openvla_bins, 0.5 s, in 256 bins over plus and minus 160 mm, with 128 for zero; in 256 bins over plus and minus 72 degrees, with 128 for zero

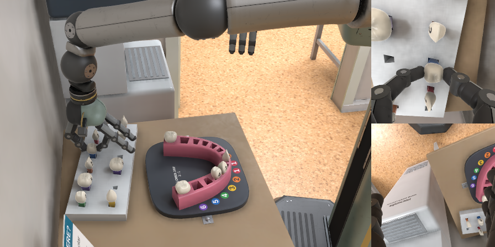R 145 -229 1111, -1 78 63, -12 62 -77, 126, tips 0 -75 145, 23 74 147, 0 74 147, -23 74 147. L -233 56 1083, -2 78 63, -100 -1 -2, 19, tips 0 20 144, 23 -100 131, 0 -17 146, -23 -100 132. Camera 790, 2 -78 -63

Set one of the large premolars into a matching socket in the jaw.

128 128 128 128 128 128 255 128 128 128 128 128 128 128 128 128 128 128 128 138 84 93 128 123 124 7 128 124 127 128 136 133 128 131 126 128 133 132
